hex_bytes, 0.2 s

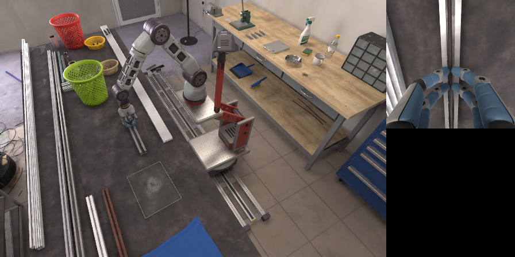R -412 1068 974, 0 100 0, -88 0 -47, 3, tips 18 -9 148, 18 9 147, -18 9 148, -18 -10 148. Base. Camera 2121, -1 76 65, 100 1 0

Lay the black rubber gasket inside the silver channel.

80580287E800800800FFF800800800800800800800800800800800800800800800
